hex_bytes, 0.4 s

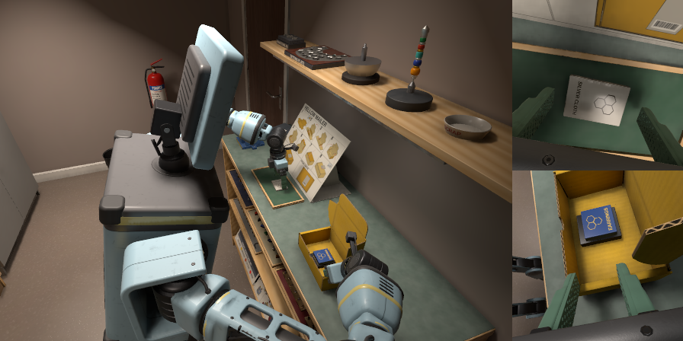R 210 772 616, -15 78 61, 97 0 24, 44. L 81 804 1142, 8 100 2, 24 0 -97, 97. Base. Camera 848, -2 55 83, 100 3 0

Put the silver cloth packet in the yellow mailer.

80080080080080080098A7EC7FA9148008008001F2800800800
